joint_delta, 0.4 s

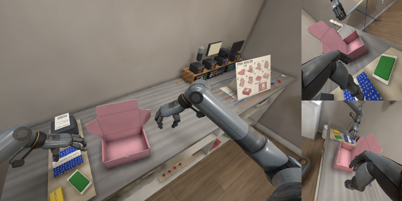R joints 10 50 -6 126 79 -84 -28, 471 -208 1002, -1 1 -100, 36 93 0, 39, tips 16 19 124, 26 75 125, 6 75 125, -15 75 121. L joints 22 64 -30 104 96 -64 -53, 520 247 904, 1 -2 -100, -21 98 -3, 96, tips 17 13 122, 29 -106 124, 6 -107 125, -18 -107 121. Torso joints 711. Base. Camera 130 -24 1475, 73 -22 -65, -29 -96 0

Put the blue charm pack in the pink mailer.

R500500500500500500499501t500500500i500500500m500500500r500499500 L505497511425505497472500t500500501i500500500m500500500r500500500
